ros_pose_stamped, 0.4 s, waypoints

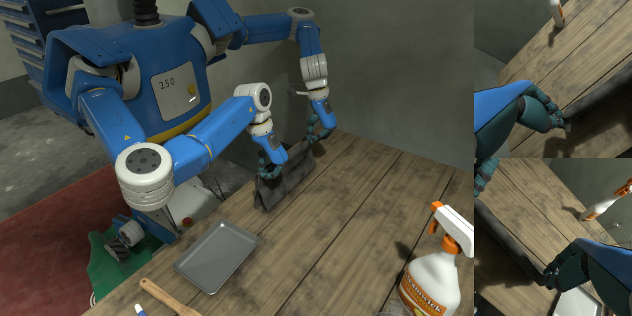R 422 16 140, -37 1 -93, 93 -3 -37, 0, tips 14 34 125, 22 48 125, 4 47 125. L 451 242 136, -37 1 -93, -93 3 37, 0, tips 15 -35 125, 22 -50 125, 4 -45 124. Base. Camera 809 -556 685, -53 62 -58, 79 61 -6
right_pose: {position: {x: 0.4225, y: 0.0156, z: 0.1403}, orientation: {x: -0.705, y: -0.684, z: 0.131, w: 0.135}}
right_gripper: {position: 0.0000}
right_thumb: {thumb_x: 0.0144, thumb_y: 0.0340, thumb_z: 0.1249}
right_index: {index_x: 0.0218, index_y: 0.0482, index_z: 0.1250}
right_middle: {middle_x: 0.0040, middle_y: 0.0474, middle_z: 0.1246}
left_pose: {position: {x: 0.4508, y: 0.2417, z: 0.1363}, orientation: {x: 0.684, y: -0.705, z: -0.135, w: 0.133}}
left_gripper: {position: 0.0000}
left_thumb: {thumb_x: 0.0149, thumb_y: -0.0346, thumb_z: 0.1251}
left_index: {index_x: 0.0217, index_y: -0.0496, index_z: 0.1254}
left_middle: {middle_x: 0.0039, middle_y: -0.0445, middle_z: 0.1244}
base: {forward: 0.0000, left: 0.0000, turn_left: 0.000}

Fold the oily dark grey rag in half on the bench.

right_pose: {position: {x: 0.4247, y: 0.0154, z: 0.1379}, orientation: {x: -0.705, y: -0.684, z: 0.132, w: 0.135}}
right_thumb: {thumb_x: 0.0205, thumb_y: 0.0774, thumb_z: 0.1017}
right_index: {index_x: 0.0171, index_y: 0.0213, index_z: 0.1093}
right_middle: {middle_x: 0.0049, middle_y: 0.0345, middle_z: 0.1171}
left_pose: {position: {x: 0.4519, y: 0.2417, z: 0.1356}, orientation: {x: 0.684, y: -0.705, z: -0.135, w: 0.133}}
left_thumb: {thumb_x: 0.0206, thumb_y: -0.0779, thumb_z: 0.1018}
left_index: {index_x: 0.0176, index_y: -0.0231, index_z: 0.1104}
left_middle: {middle_x: 0.0058, middle_y: -0.0333, middle_z: 0.1171}
base: {forward: 0.0000, left: 0.0001, turn_left: 0.000}
